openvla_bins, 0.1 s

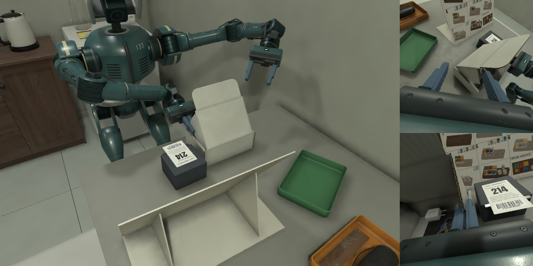R -22 -12 946, 48 71 -51, -87 31 -39, 2. L 210 -194 942, -33 93 -18, -91 -26 33, 70. Base. Camera 681, 0 -79 -62

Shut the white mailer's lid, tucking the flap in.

128 128 128 128 128 128 0 123 131 123 128 140 137 162 128 128 128
